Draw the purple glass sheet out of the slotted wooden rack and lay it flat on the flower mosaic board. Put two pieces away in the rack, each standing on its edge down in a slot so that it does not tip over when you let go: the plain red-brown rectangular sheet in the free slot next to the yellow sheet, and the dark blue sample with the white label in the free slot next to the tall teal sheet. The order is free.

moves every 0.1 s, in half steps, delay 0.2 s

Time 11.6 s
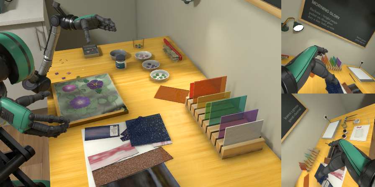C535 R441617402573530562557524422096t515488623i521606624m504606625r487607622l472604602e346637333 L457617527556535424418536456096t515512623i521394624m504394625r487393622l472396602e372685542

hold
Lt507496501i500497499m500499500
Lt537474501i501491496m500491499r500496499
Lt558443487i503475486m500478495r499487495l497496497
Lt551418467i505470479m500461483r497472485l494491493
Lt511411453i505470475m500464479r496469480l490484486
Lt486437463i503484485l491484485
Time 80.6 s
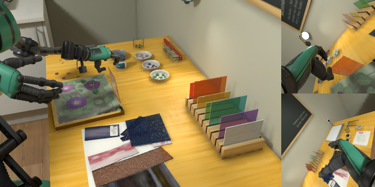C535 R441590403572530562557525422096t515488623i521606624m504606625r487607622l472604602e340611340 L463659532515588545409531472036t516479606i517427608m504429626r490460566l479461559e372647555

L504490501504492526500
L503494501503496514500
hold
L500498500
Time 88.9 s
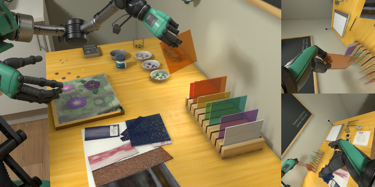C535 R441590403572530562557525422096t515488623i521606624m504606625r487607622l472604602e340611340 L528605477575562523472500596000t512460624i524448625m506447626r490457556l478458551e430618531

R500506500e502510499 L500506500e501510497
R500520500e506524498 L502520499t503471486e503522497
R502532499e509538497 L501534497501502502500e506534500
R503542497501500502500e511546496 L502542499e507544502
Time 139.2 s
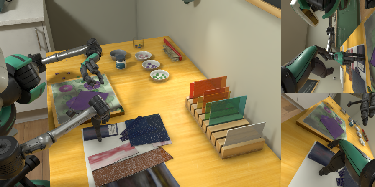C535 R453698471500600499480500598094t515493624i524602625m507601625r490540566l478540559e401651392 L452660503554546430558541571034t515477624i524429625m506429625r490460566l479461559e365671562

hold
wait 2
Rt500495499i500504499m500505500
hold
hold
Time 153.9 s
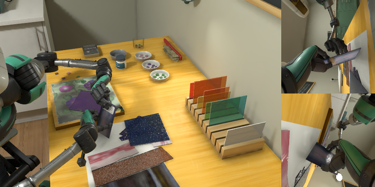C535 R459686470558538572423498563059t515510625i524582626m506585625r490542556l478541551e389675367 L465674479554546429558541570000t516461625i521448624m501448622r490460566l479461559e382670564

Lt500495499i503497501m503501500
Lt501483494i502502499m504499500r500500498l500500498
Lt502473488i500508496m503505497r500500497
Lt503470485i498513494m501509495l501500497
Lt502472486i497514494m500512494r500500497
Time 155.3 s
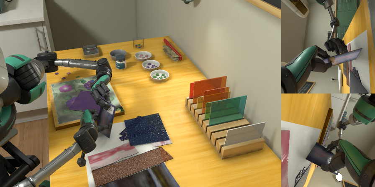C535 R459687470558538572423498563057t516511625i523580625m506586625r490542556l478541551e389675367 L465674479554545429558541570000t517458624i523446624m505445623r491459557l479459553e382670564

Rt499493500i500511500m501505500r500499504l500499503
Rt499489500i500514500m501508500r500498508l501498505
Rt500489500i500511500m500509500r500499504l500499504
Ri500505500
Rr500500502l500500502
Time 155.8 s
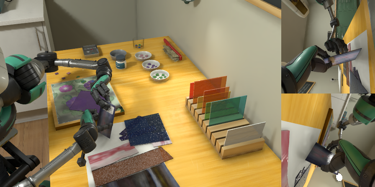C535 R459686470558538572423498563073t515503625i523592626m507591626r490540562l478540555e389675367 L465674479554545429558541570000t517458624i523446625m506446623r490458556l478459551e382670564

Lt504473487i497514493r500498500
hold
Rr500500502l501500501
Rl501500501
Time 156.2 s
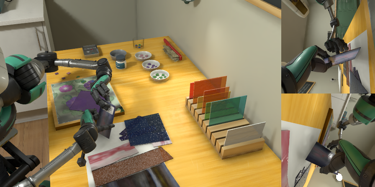C535 R459687470558538572423498563080t515499625i523595626m506595626r490540565l478540558e389675367 L465674479554545429558541570000t518458624i523446624m506446623r490457556l478459551e382670564

hold
R497498499l500499501
R497496497
R493494492
R486488484
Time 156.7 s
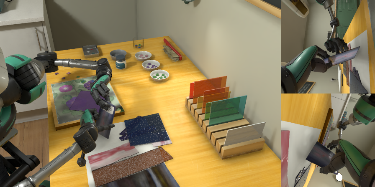C535 R458686470558538572423498563080t515499625i523595626m506595626r490540566l479539559e389675367 L465674479554545429558541570000t518459624i523446624m506446622r490457556l478459551e382670564

R481480475
R477470470 L500496500t505473487m499512493
R472458467 L501492502
R470444461 L505484503
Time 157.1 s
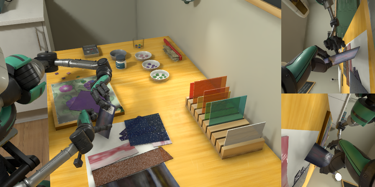C535 R456684467558538572423498563080t515499625i523595626m506595626r490540566l478539559e387675363 L465674479554545429558541570000t518459624i523446624m506446622r490457556l478459551e382670564

R470440453500500500500 L513476502503496501500i497515493m501509495
R472448442500504500500 L528470497504490501500
R477460430500508500500 L544472487508484497500
R481472418500510500500 L563474473511476496500m499510494
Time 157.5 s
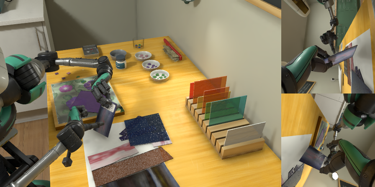C535 R449672457558538572423498564080t515499625i523595626m506595626r490540566l478539559e381669351 L468670479555547431557541572000t519459624i524446624m505448622r490457556l478459551e385668565

R481476411500510500500 L574480463514468497500
R480480410500512500500 L583482458516464497500
R481480411500512500500 L587484456516464497500m501508496
R483480417501510502500 L586484455516464497500
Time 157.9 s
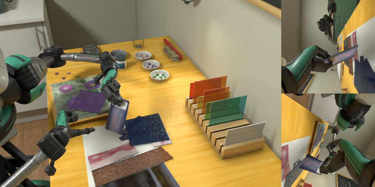C535 R444665438564538567428498570080t515499625i523595626m506595626r490540566l478539559e369668340 L483665474567551447542533585000t519459624i525446624m504448622r490457556l478459551e397659565

R486484433500508500500 L586484455517462494500
R492492458500506500500 L588484454517462494500
R496496480 L588482454515464495500m500509495
L590482455515464493500
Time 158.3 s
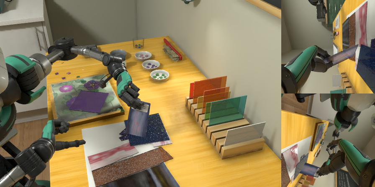C535 R441662423569538562434498575080t515499625i523594626m506595626r490540566l478539559e360667334 L500663466578555470522522595000t520459624i525446624m505448622r490457556l478459551e410650562

L592480455515462493500e591482432
L590480455515462495500e587476420
L588480460515464493500
L585488470513470494500
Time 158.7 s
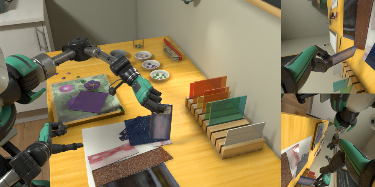C535 R441661421569538561435498576080t515499625i523595626m506595626r490540566l478539559e358666333 L522659456584554501493509599000t520459624i525446624m506448622r490457556l478459551e435644544

R500498500 L578490480511478496500
L568494496508486497500
L559496506
L546498510501498497500
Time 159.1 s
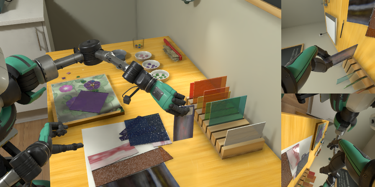C535 R441661420569538561435498576080t515499625i523594626m506595626r490540566l478539559e358666333 L540656451583551522475500597000t520459624i525446624m506448622r490457556l478459551e446641529

L531498511
L515498508
L506498504
hold
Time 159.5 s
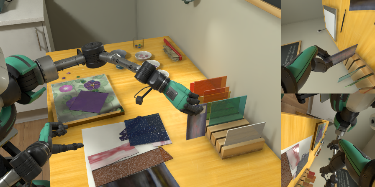C535 R441661421569538561435498576080t515499625i523595626m506595626r490540566l478539559e358666333 L548656452583551524473500596000t520459624i525446624m506448622r490457556l478459551e447641526

hold
L500498500t502474487i495516492
L503498501t502479490i496512494m500507496
L508496504504502499500t501482493i497511495m500505497
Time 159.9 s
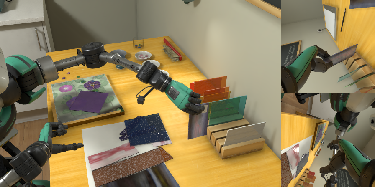C535 R441661421569538561434498576080t515499625i523595626m506595626r490540566l478539559e358666333 L549656453583550524473500596000t520459624i525446624m506448622r490457556l478459551e448641526

L515496508506504500500t501485494i498510496m500503498
L523494511508506499500t500487496i498509497m499502499
L530492513508508499500t499488496
L537494515508506499500t499489496m500501500
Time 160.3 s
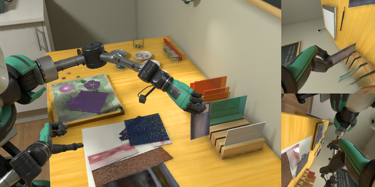C535 R441661421569538561434498576080t515499625i523595626m506595626r490540566l478539559e358666333 L551656454584550524474497597000t520459624i523446624m506448622r490457556l478459551e448641525

L539494516506504500500i499508497
L541498516t499489496m500501500
L544498513502502499500t499490496i499507497e510494467
L544500513e513494462
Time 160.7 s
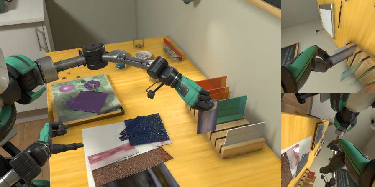C535 R441661421569538561434498576080t515499625i523595626m506595626r490540566l478539559e358666333 L560655457585548523478491597000t520460625i523446625m506447623r490457556l478459551e450640519

L542498513i498506497m500501499
L538502513t499490497
L535500510
L528500508i499506498
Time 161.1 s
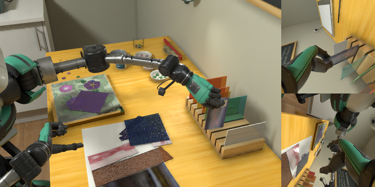C535 R441662421569538561435498576080t515499625i523595626m506595626r490540566l478539559e358666333 L569655460585548523479491597000t519460624i523446624m506447623r490457556l478459551e453640511

L521500506
L515500506
L509502503
L505500503
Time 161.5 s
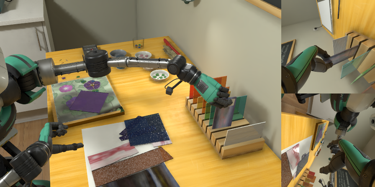C535 R441661421569538561435498576080t515499625i523595626m506595626r490540566l478539559e358666333 L575656462585548523479491597000t519460625i523445625m506446623r490457556l478459551e454640503

L503498501
hold
hold
hold
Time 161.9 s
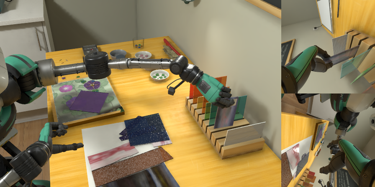C535 R441661421569538561434498576080t515499625i523595626m506595626r490540566l478539559e358666333 L576656462585548523479490597000t519460625i523446625m506446623r490457556l478459551e454640502

hold
hold
L498496501
hold
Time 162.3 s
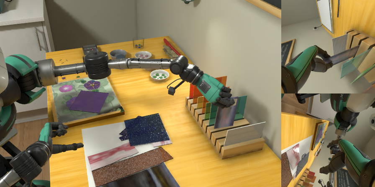C535 R441661421569538561434498576080t515499625i523595626m506595626r490540566l478539559e358666333 L576656462585548523479490597000t519460625i523446625m506446623r490457556l478459551e454640502

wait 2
L499500498
L499500496500496500500
L500500494500494500500
L499498492499494498500
